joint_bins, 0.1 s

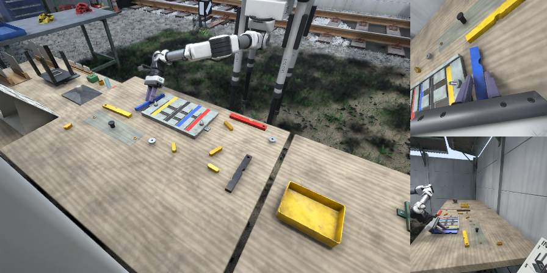R joints 3 100 110 93 126 86 -86, 776 -361 26, 72 14 -68, -15 -93 -35, 27. Torso joints 624. Base. Camera 1379 357 615, -61 -38 -70, -52 85 0

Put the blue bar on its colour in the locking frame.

128 128 128 128 128 128 128 0 128 128 128 128
